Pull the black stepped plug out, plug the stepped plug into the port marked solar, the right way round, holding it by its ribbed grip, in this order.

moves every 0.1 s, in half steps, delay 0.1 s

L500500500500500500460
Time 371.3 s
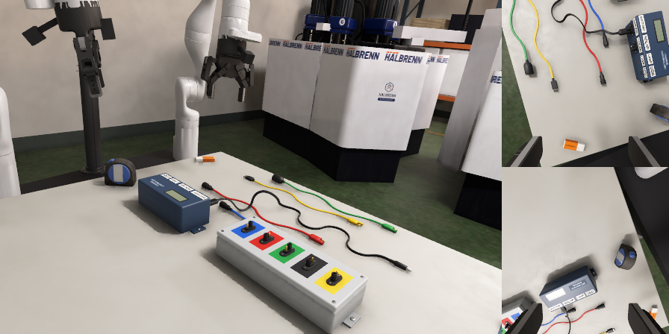C520 R428532421515599507467498594085e346447451 L487541481497599485416489447086e458450564

L506504488494508499460
L515510470484520499460
L519518455478528501500
L519522447474532501460e538506502
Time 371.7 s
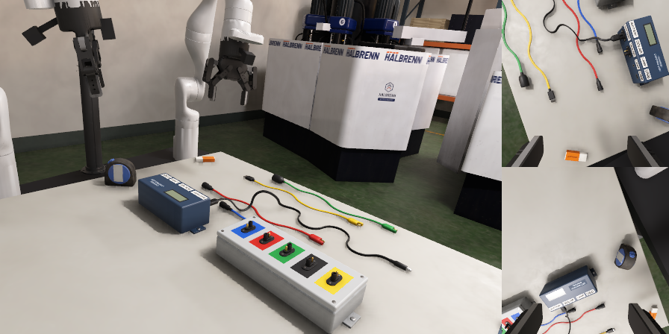C520 R428532421515599507467498594085e346447451 L489542476496598479411486457079e459450564

L522526445471536501463e556510507
L524526444470536499500e566514507
L521526443470536499500e578520506
L518528443470538502500e595530506
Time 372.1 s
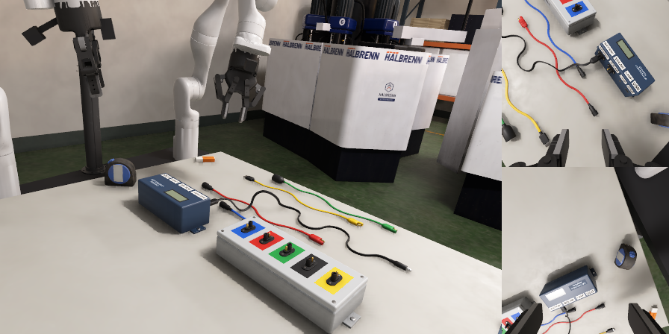C520 R428532421515599507467498594085e346447451 L493548464488592462403481485036e471453564

L521532439468540500500e619546506
L518538436466542500500e641568508
L513540435464544501500e655592508
L512544438464544501500e659618503
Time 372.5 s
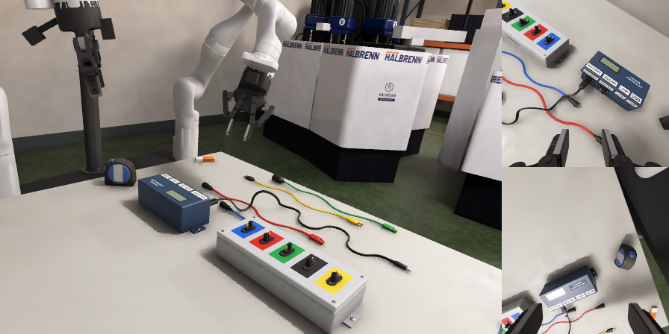C520 R428532421515599507467498594085e345447451 L497556451473581448404482521036e495463564

L507544441465542503500e641630496
L502546447467540501500e614630485
L496550453468538500500e590628475
L490554458468538500500e577632470
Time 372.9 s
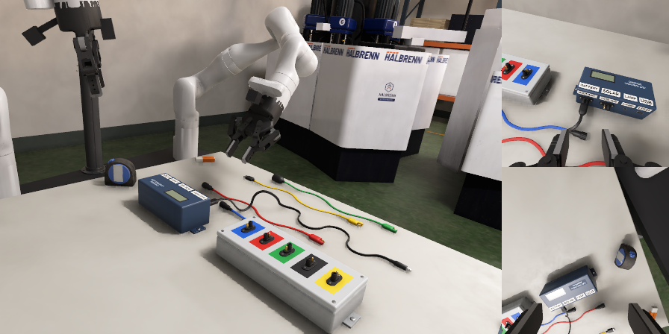C520 R428532421515599507467498594085e345447451 L498565438455567441416491554036e525489562

L486550466476532500500
L485540476487518502500
L490524485
hold
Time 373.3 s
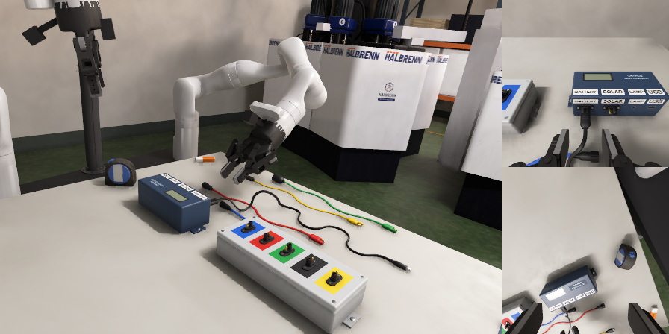C520 R428532421515599507467498594085e346447451 L496575432443558441428500569036e536512556

hold
hold
hold
L497512495499500498500
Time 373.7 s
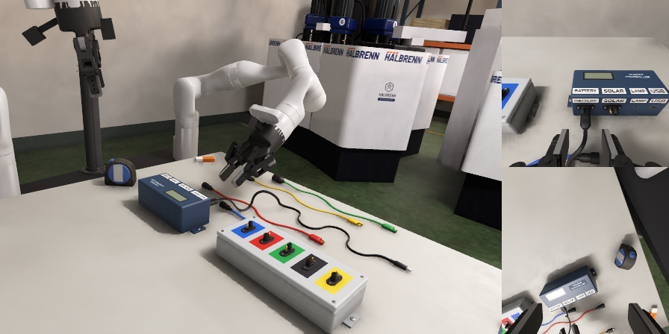C520 R428532421515599507467498594085e346447451 L495576432443558441428500569036e537513555

L489524488
L481534484
L479536481
L479538478
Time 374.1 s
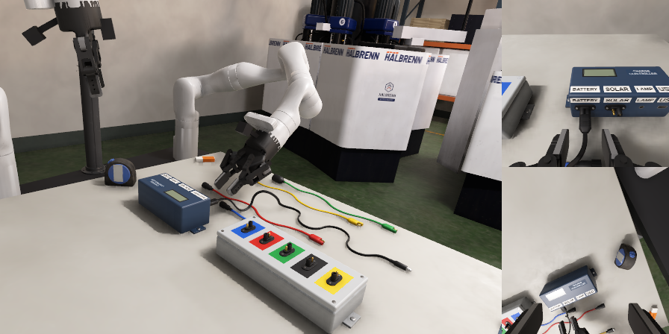C520 R428532421515599507467498594085e346447451 L492581429443558441428500569036e537515553

L478534476
L485520482
L493510490
L497504495
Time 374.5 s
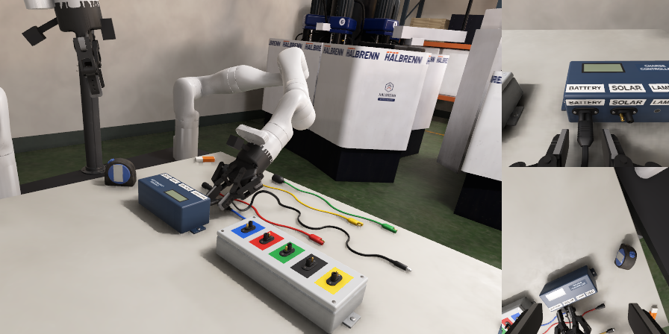C520 R428532421515599507467498594085e346447451 L489587425443558441428500569036e536519548

hold
hold
L501500502500500500464
hold
hold
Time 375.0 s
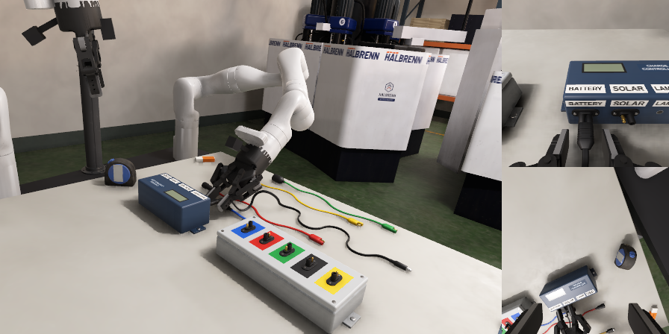C520 R428532421515599507467498594085e346447451 L488588424443558441428500569036e536520547

hold
hold
hold
hold
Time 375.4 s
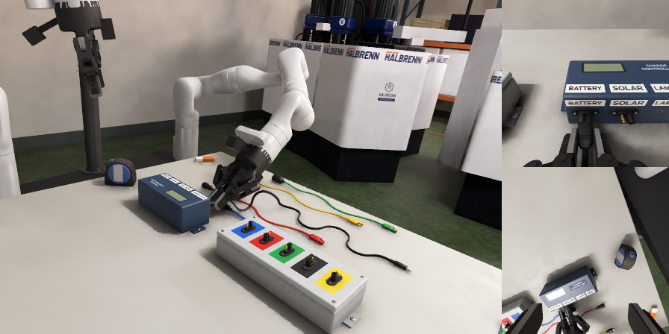C520 R428532421515599507467498594085e346447451 L488588424443558441428500569016e536520547

hold
R514502495509502499460 L509502509502494499500
R531504488519504496460 L519502516502490499500
R543506482528506495460 L531502512502500499500
R552504483533508494500 L540500508500510497500
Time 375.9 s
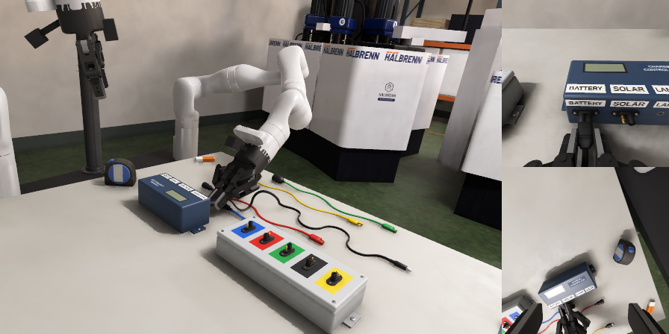C520 R431532420517598514468492594085e349447446 L488588424446558439426500567016e536518548

R557506480534508493500 L532502511500500497500
R559506480536508492460 L523504518500484497500
R558508481536508492460 L531502512500492497500
R557508480534508493474 L540500508502508499500
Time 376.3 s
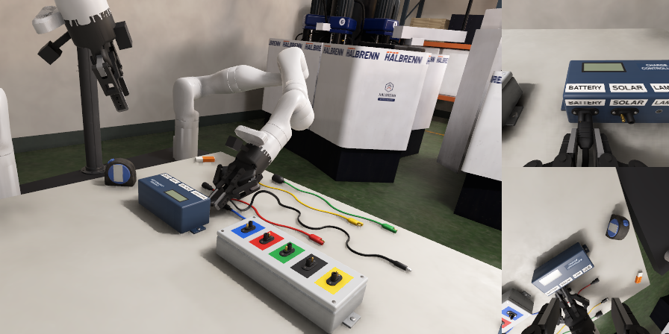C520 R443533416523590537472470591048e359450428 L488588425445558439426501567016e536518548

R558508481536508492500 L532502511502500499500
R558508481536508492500 L523504518500484497500
R556510482536508492500 L531502512500492497500
R557510484536508492500 L540502508502508499500
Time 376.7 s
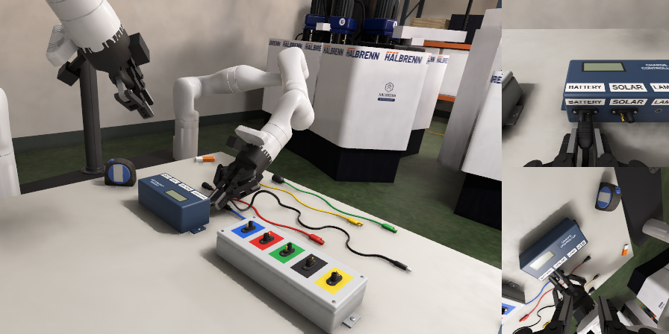C520 R455535412530576557475448582022e368458409 L488588425445558439426501567016e536518548

R558510486534508493500 L532502511502500499500
R560510487534508493500 L523504518500484497500
R559512490536508492500 L531502512500492497500
R556518490536508492500 L540500508500508497500
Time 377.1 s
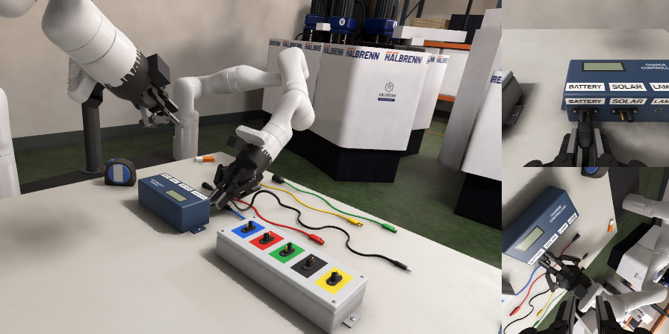C520 R468537408537558573477430567022e376470393 L489588425445558440426501568016e536519549

R554520494533508491500 L532502511502500499500
R547520501531508492500 L523504518502484499500
R535520507525506494500 L531502512500492497500
R521520509517506496500 L540500508500508497500
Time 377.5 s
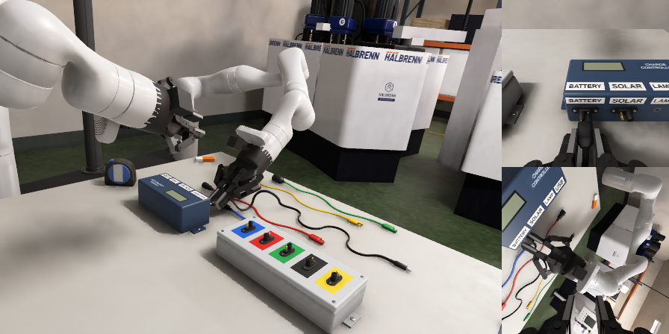C520 R479541407544535583476416549022e382484380 L489588425445558440426500568016e537519549

R510510507509504499500 L532502511500500497500
L523504518500482497500
L524504517502488499500
L521502505500502500500
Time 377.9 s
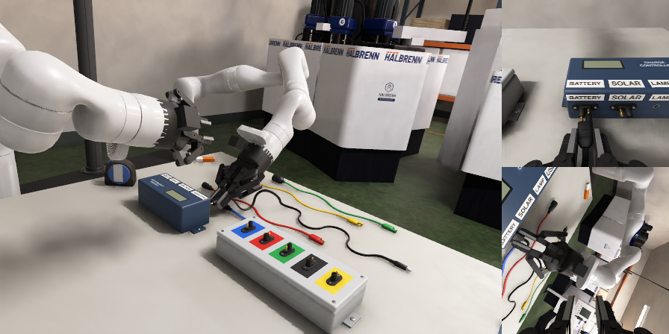C520 R482543408546528584475413542022e383489376 L490588427446558440426501567016e537518550

R500500500 L500498497
L500498497
hold
hold
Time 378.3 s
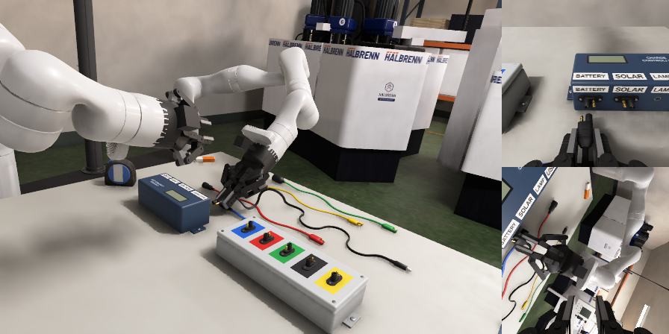C520 R482543408546528584476413542022e383488377 L493588427445558440427501568016e537519550

hold
hold
hold
hold
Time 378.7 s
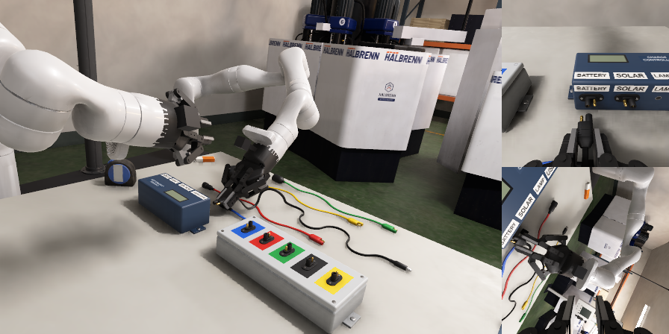C520 R482543408546528584476413543022e383488377 L493588427445558440427501568016e537519550

R504504509 L505482507499500498500
R510506517 L510460515496498498500
R513506525 L513442515485490493500e509472557
R513508525 L508438514474486491500e513478574
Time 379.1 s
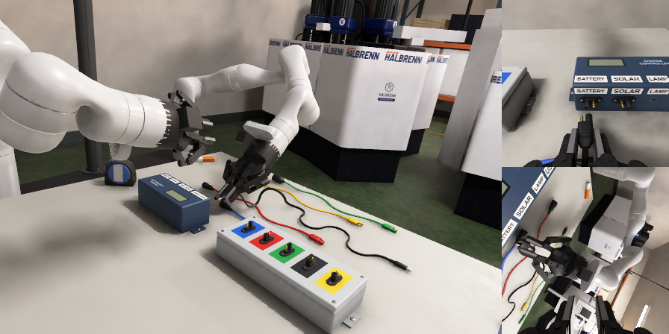C520 R483544410546528584476413542022e384488377 L495584429446558439426503567016e537516553

R514508527 L506434515470482489500e509476579
R515508528 L508430514469480490500e506478574
R516510526 L505432514468482489500
R514510527 L505432514469482488500
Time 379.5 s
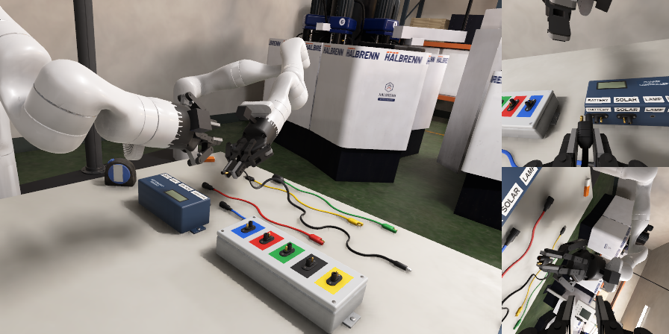C520 R487546416546528584475413542022e386488379 L496570431459547422419521555016e539511569

R514510527 L504432512470482489500
R512506524 L503442510474486491500
R509504516 L503458508481488494500
R505502507 L501476504488494496500
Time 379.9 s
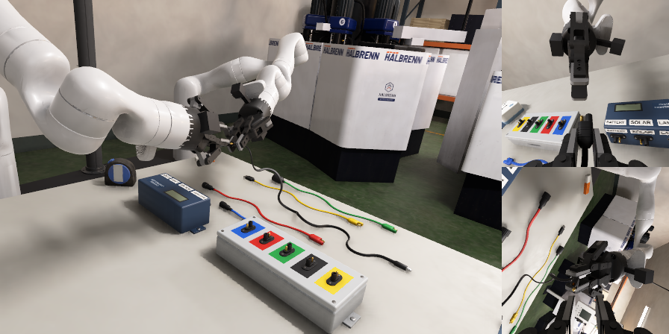C520 R490548421546528584475413542022e388488380 L497555434473532409416538538016e539507580

hold
hold
R500500500
hold
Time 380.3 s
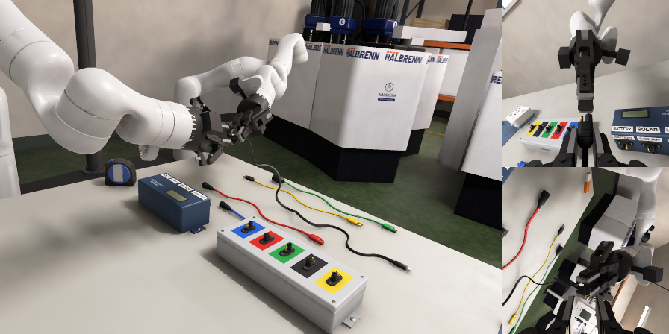C520 R490548422546528584476413542022e389488380 L497552435476527407416542534016e539508581

hold
hold
L500502497
hold
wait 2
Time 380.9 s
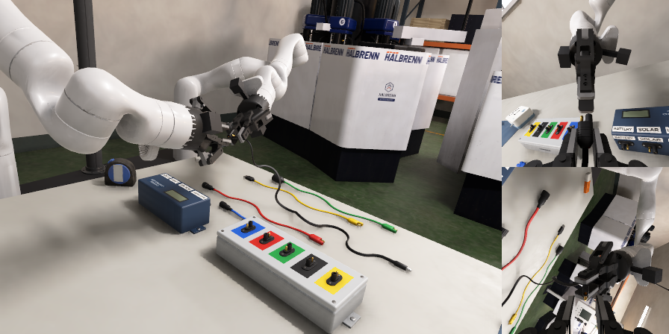C520 R490548422546528584476413543022e389488380 L497553434476527407416541534016e539508581

R506504508500500497500
R509506516
R513508525
R514508527
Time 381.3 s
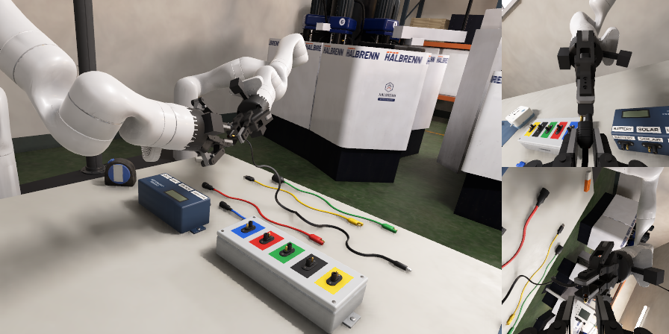C520 R491549424547527584475413542022e389488380 L497553434476527407416541534016e539508581

R511508522
R505504511502500499500
R502500503
hold
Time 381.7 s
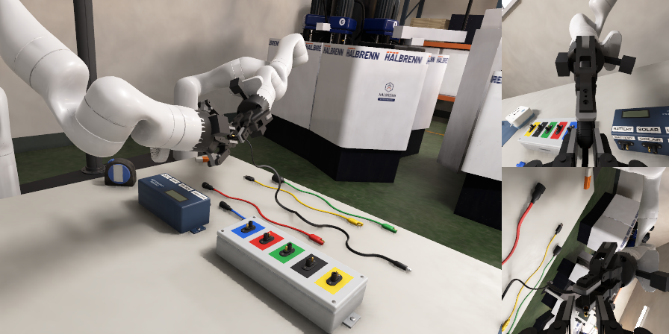C520 R493550428547527584474413542022e391489381 L497553434476527407416541534016e539508581

hold
R500500500500500500478
hold
hold
hold
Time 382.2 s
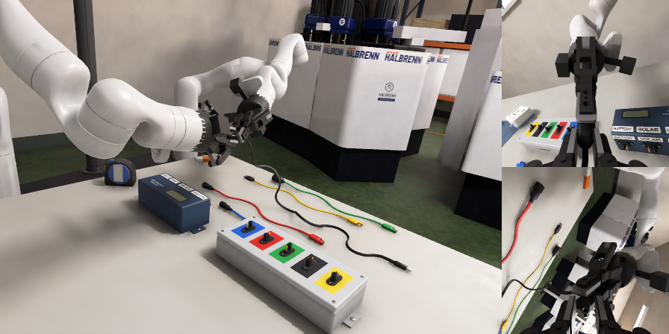C520 R494550429547526584474413542016e392489381 L497553434476527407416541534016e539508581

hold
hold
L500500500500500500521
hold
hold
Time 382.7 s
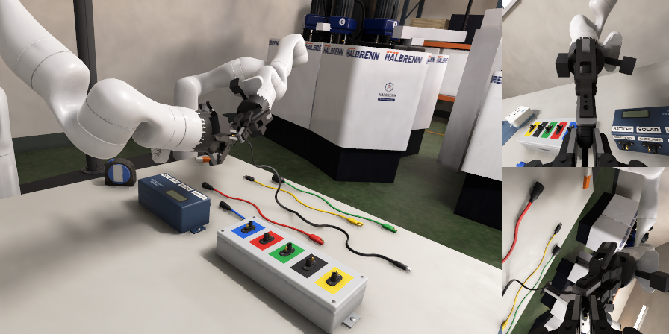C520 R494550429547526584474413542008e392489381 L497553434476527407416541534016e539508581

hold
hold
hold
hold
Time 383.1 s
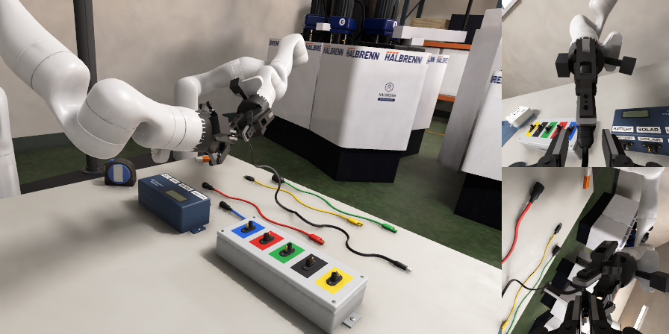C520 R494550429547526584474413542008e392489381 L497553434476527407416541534037e539508581

hold
R500500500505504511500
R500500500515510528500e509490516
R500500500522512541500
R500500500525514546500
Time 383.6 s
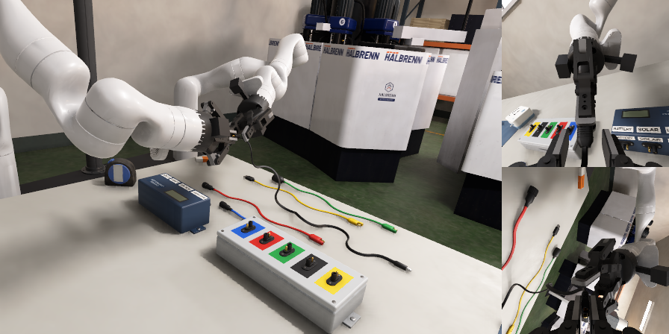C520 R494550428547526584484409537008e392488382 L497553434476527407416541534037e539508581

R502500499525514546500
R500500503524514544500
R501498502524514544500
R499500498525514546500
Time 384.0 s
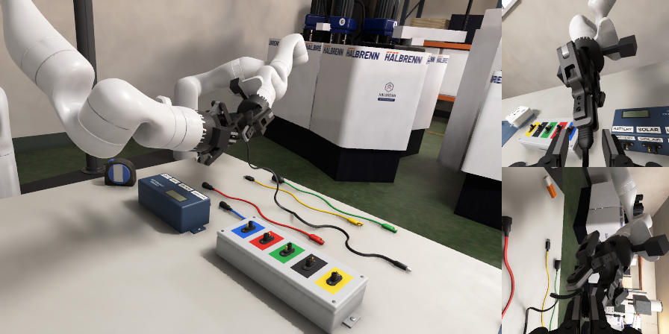C520 R494550429546527584521404519008e394487385 L497553434476527407416541534037e539508581

R500502500525514546500
R500500500524514544500
R500498500523514543500
R500500500524514544500
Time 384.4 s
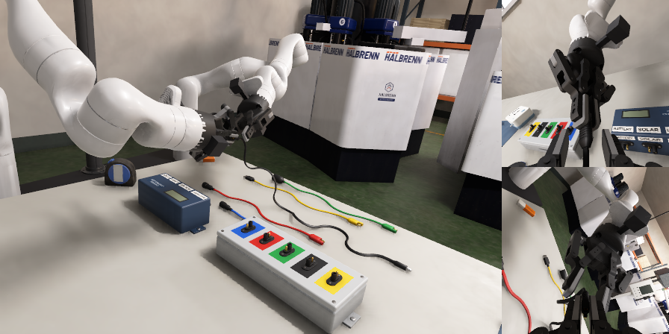C520 R494550429546527584554416497008e396486387 L497553434476527407416541534037e539508581

R500500500524514544500
R500500500524514544500
R500500500524514544500
R500500500526514543500
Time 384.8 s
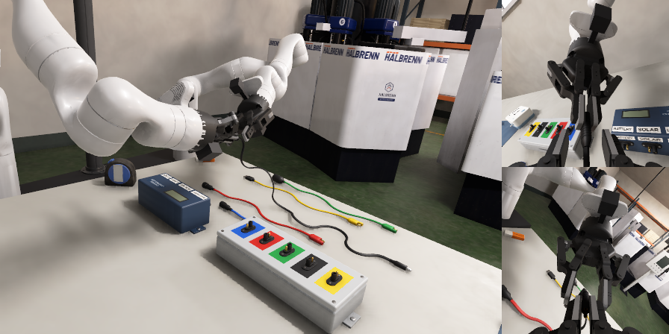C520 R494550429547527584577441476008e397485389 L497553434476527407416541534037e539508581

R501500502526514543500
R501502502524514544500
R500500500524514544500
R499498498524514544500
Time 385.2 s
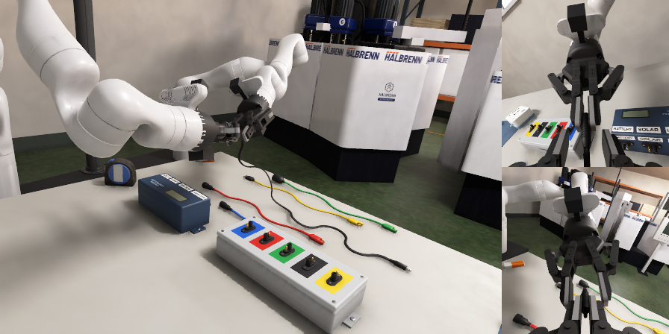C520 R494550429547527584588476459008e399484391 L497553434476527407416541534037e539508581

R500500500524514544500
R501500502524514544500
R500500500524514544500
R500500500526514543500
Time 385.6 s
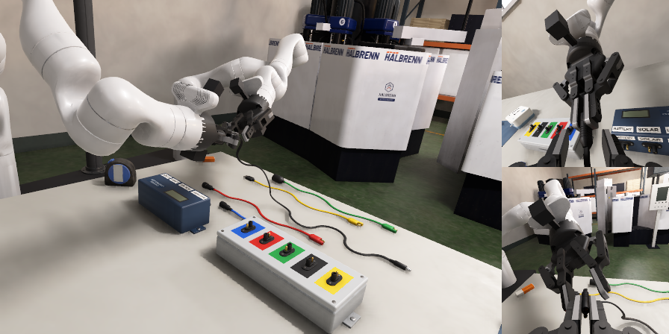C520 R494550429547527584584515448008e400483393 L497553434476527407416541534037e539508581

R500500500526512543500
R500502500524512544500
R500502500524514544500
R500500503523514543500
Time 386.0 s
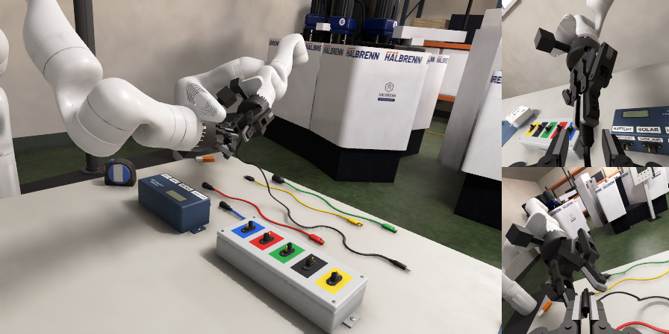C520 R494550428546527584567551447008e402483394 L497553434476527407416541534037e539508581

R500500500524514541500e516496523
R500500500526514543500e529496534
R500500500524514541500e528498532
R500498500516510530500
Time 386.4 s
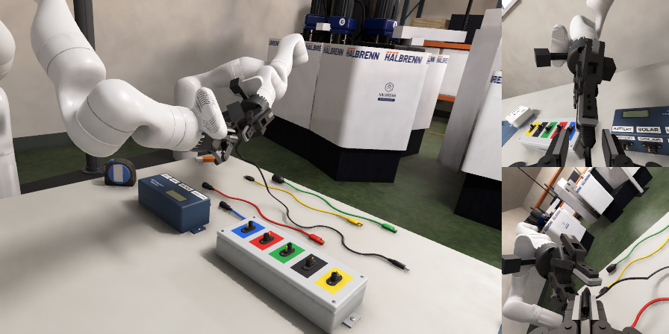C520 R494550429547527584540579453008e405483399 L497553434476527407416541534037e539508581

R501498502508504514500
hold
L500500500500500500463
hold
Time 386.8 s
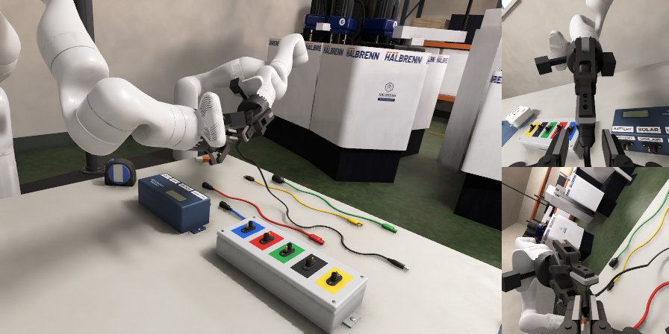C520 R494550429547527584526587458008e407482402 L497553434476527407416541534037e539508581

hold
hold
hold
hold
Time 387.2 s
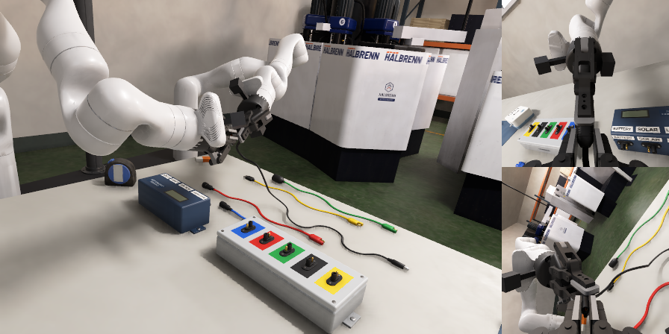C520 R494550429547527584526587458008e407482401 L497553434476528407416541534016e539508581

hold
hold
R500502500500500500514
hold
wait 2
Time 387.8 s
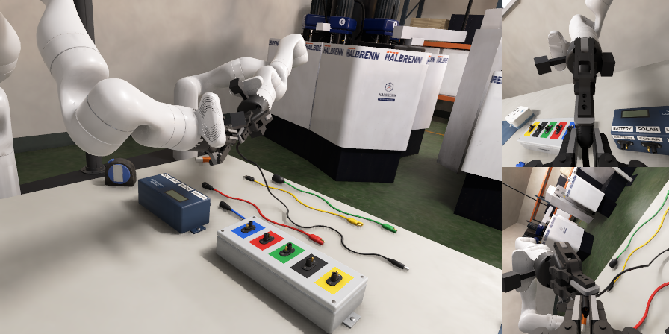C520 R494550429547527584526587458008e407482401 L497553434476528407416541534016e539508581

hold
R500498500
R498496497
R490492483
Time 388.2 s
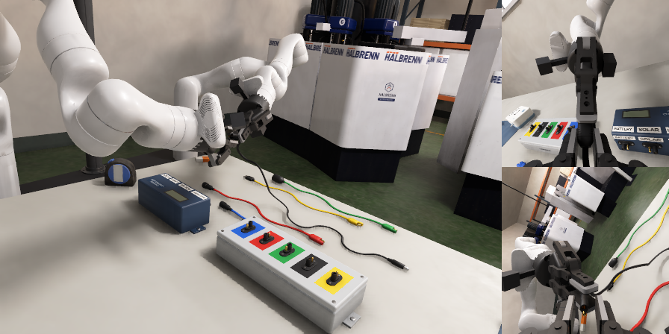C520 R494550429547527584526587458022e407482401 L497553434476527407416541534016e539508581

R482488468 L498504501501500502500
R481484462 L493520505508504504500
R481478467 L489540508515510507500
R478472459 L484556509520514508500
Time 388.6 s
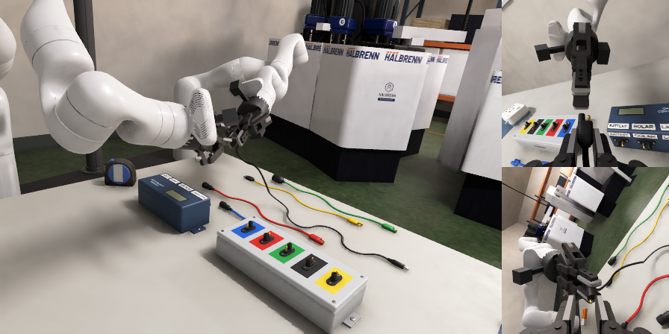C520 R490547422547527584526587458022e405482399 L496556435473531409415538537016e539508581

R474468450 L483568510526516509500
R474468450 L478572511528518512500
R476470456 L480570509528518512500
R480476465 L475570506528520512500
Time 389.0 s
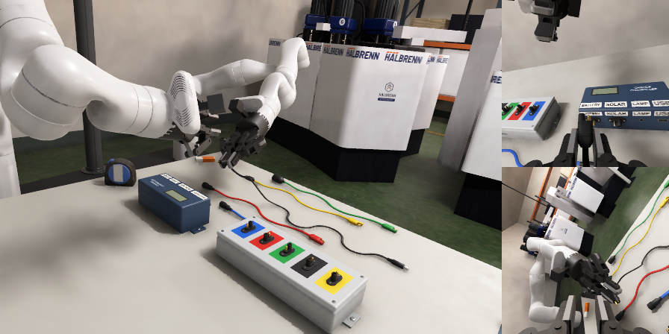C520 R484540412547527584526587458022e400481396 L492570437460544420418523553016e540511576

R485484476 L472568502527518510500
R495492489 L470564499527518510500
L470552492524516510500
L475532488515510504500
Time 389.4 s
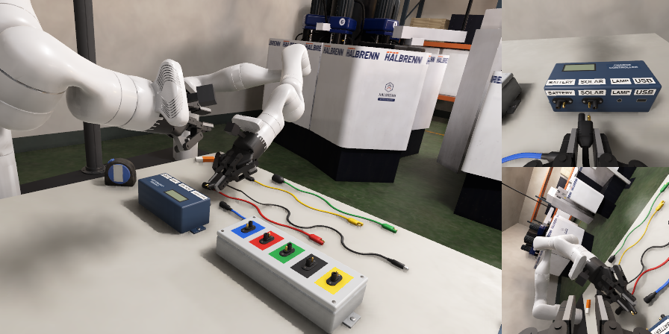C520 R482537407547527584526587458022e398481394 L486585438445554436426504567016e541517565

L482514488
L493504493502500499500
hold
hold
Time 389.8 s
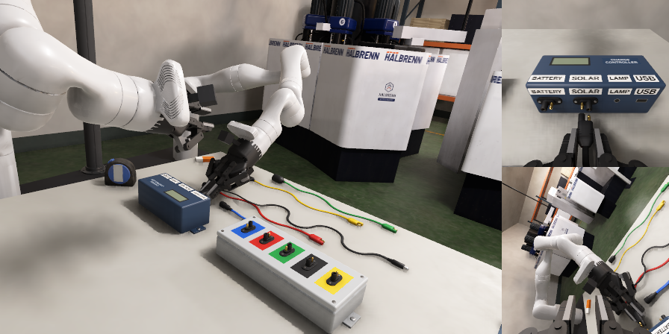C520 R482537408547527584526587458022e398481394 L483588436443557441428500569016e539518557

hold
hold
L501498502
hold
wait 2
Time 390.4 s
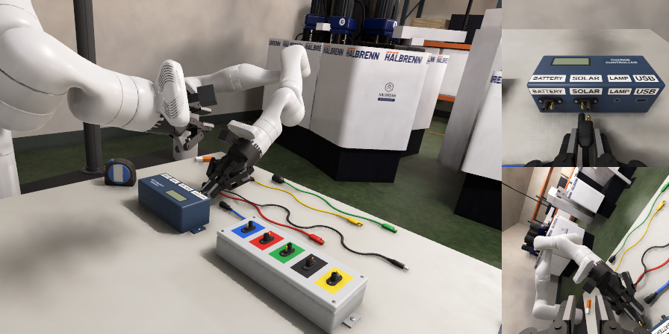C520 R482537408547527584526587458022e398481394 L483588436443557441428500569016e539517557

L495500496500500503500
L493502493
L493502493
L494500495
L494500495
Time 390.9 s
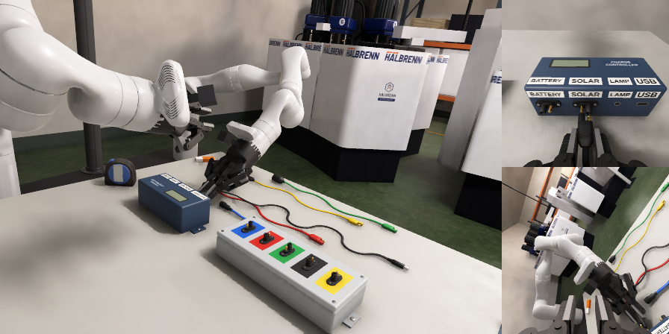C520 R482537408547527584526587458022e398481394 L482588435442556441428499569016e539519556

L488498494
L476498487498502501500
R499500498 L465496481
L460496484500500503500
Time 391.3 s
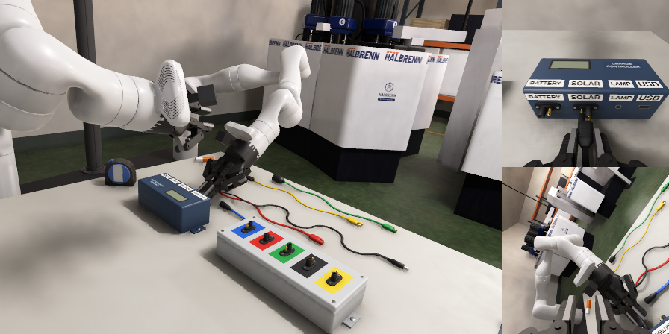C520 R482537408547527584526587458022e398481394 L481588434443556440428500569016e539518555

L459496487500498503500
L470496485497508502500
L477494482497518502500
L470496485500506503500
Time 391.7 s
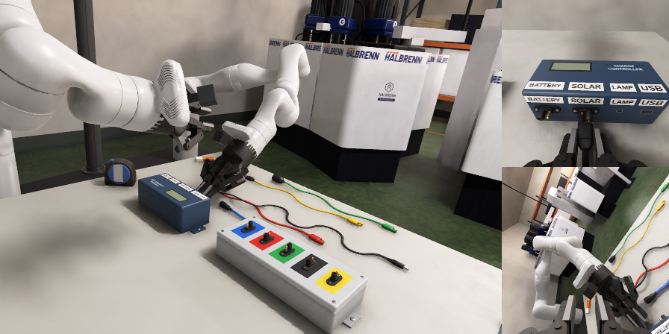C520 R482537407547527584526587458022e398481394 L480588433443556440427500568016e538518555

L461496491500492503500
L468496486497500502500
L477494482498516501500
L470496485498506501500
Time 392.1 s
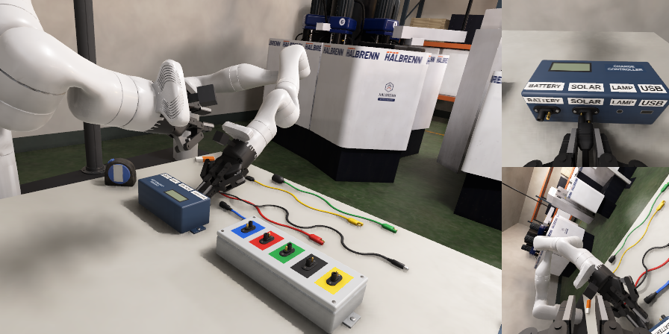C520 R482537408547527584526587458022e398481394 L480588433443556440427499568016e538518555

L461496491497492502500
L469496488497500502500
L478494483500516503500
L471496486500506503500
